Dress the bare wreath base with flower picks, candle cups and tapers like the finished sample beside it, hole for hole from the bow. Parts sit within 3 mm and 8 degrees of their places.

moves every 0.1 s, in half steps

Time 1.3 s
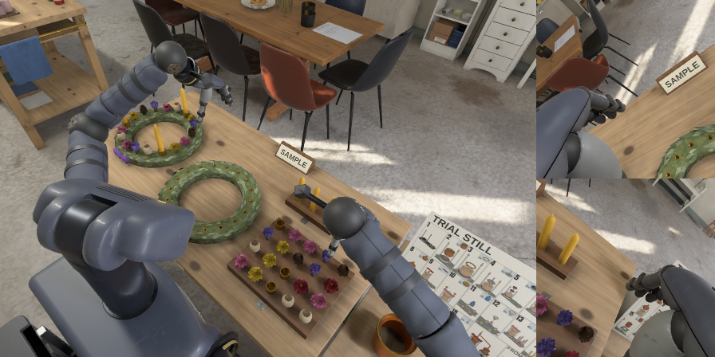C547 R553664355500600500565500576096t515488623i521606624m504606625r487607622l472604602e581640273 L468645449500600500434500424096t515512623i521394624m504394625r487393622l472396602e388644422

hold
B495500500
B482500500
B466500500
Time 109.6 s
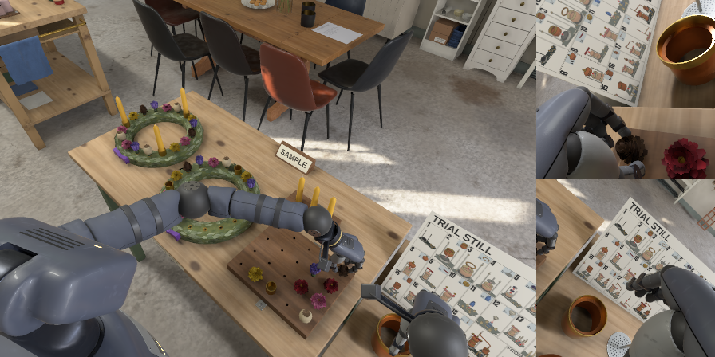C547 R576664306500600500565500576096t515488623i521606624m504606625r487607622l472604602e556646212 L562711359500600500400500508016t515476624i515433625m506457573r490460565l478461559e460663380

L500484500t501491498i501508498m500500497r500500497l501499497e498484504
L500470500i501508498m500500497r500500497e501470506
L498456502t501491498m500500497r500500497l501500498e499462508
L493438507m500500497r500500497l500500498e495468511
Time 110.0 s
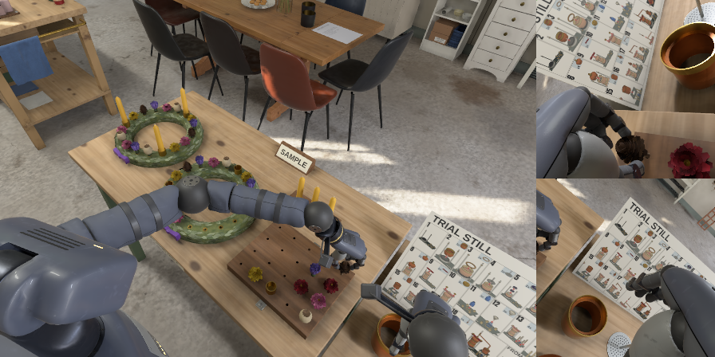C547 R576664306500600500565500576096t515488623i521606624m504606625r487607622l472604602e556646212 L562705359500600500400500508015t515475624i515433625m507457569r490460562l479460556e460658381

L484422516
L467424532m500500497r500500497l500500498
L446442552
L429466566m500500497r500499498l500499498
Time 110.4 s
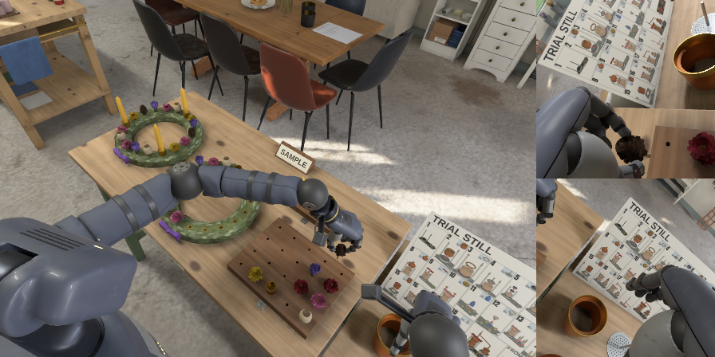C547 R576664305500600500565500576096t515488623i521606624m504606625r487607622l472604602e556646212 L556690365500600500400500508015t515475624i515433625m507457566r491460559l479460553e454652388

L424484575
L422496575e420504555
L422500573m500499498r499499499l500499499e419502549
L424500573
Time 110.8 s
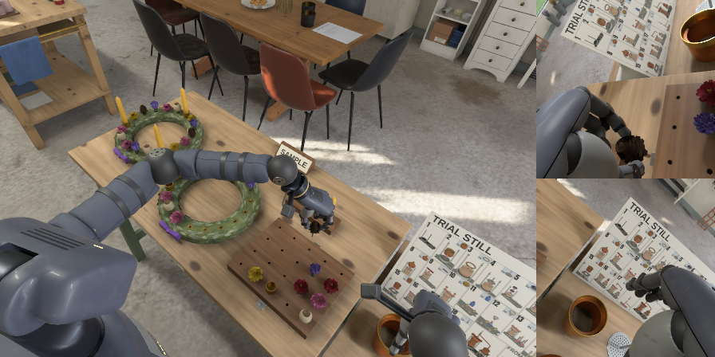C547 R576664306500600500565500576096t515488623i521606624m504606625r487607622l472604602e556646212 L539688381500600500400500508016t515475624i515433625m507456564r490459557l478459552e437653399

L424500575
L422500575m500499500r500499499
L422500575
L422500575
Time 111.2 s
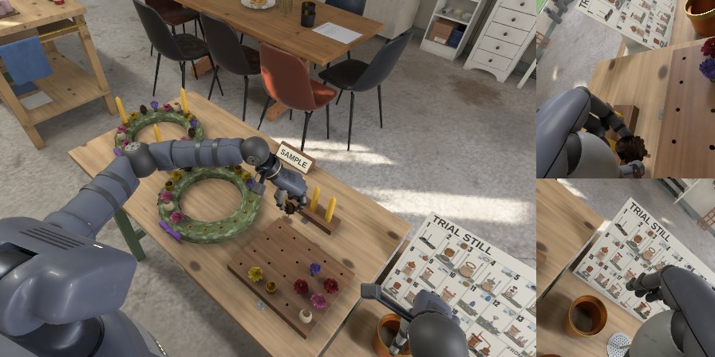C547 R575664306500600500565500576096t515488623i521606624m504606625r487607622l472604602e556646212 L522688397500600500400500508016t515475624i515433625m507455563r490458556l478458551e420655406

L422500575e423500517
L424500573e427498512
L424500573e430502508
L429504568e440502505
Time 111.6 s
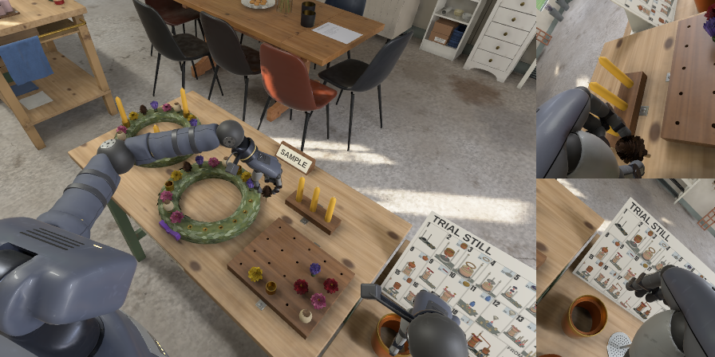C547 R575664306500600500565500576096t515488623i521606624m504606625r487607622l472604602e556646212 L506688412500600500400500508016t515475624i515433625m507455563r490458556l478458551e404656409

L438506559
L455508543
L473512527
L487510513
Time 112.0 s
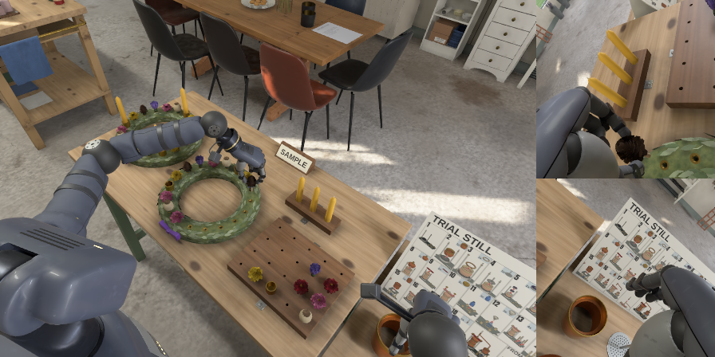C547 R575664306500600500565500576096t515488623i521606624m504606625r487607622l472604602e556646212 L495690422500600500400500508016t515475624i515433625m507455563r490458556l478458551e396657409

hold
hold
hold
L500510500
L500524500
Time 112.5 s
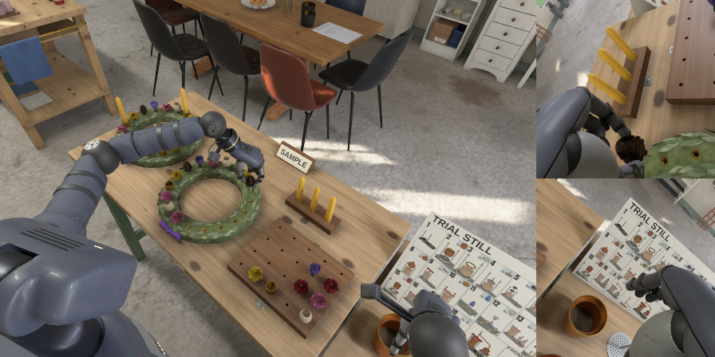C547 R575664306500600500565500576096t515488623i521606624m504606625r487607622l472604602e556646212 L495691423500600500400500508016t515475624i515433625m507455563r490458556l478458551e396657409

L500544498
L500556498
L500552500
L500540502
